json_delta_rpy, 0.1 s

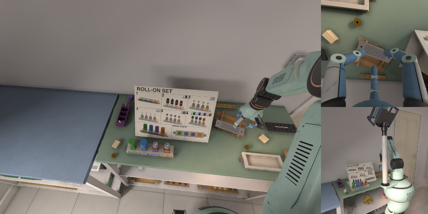R 481 -161 923, -1 1 -100, 41 91 0, 50, tips 0 -33 146, 29 16 146, -29 16 146. Base. Camera 44 218 1562, 62 7 -78, 11 -99 0

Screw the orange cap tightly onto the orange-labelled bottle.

{"arm": {"position": {"x": 12.9, "y": -24.2, "z": -5.1}, "rotation": {"roll": 0.5, "pitch": 0.0, "yaw": 6.6}, "grip": 0.36}}
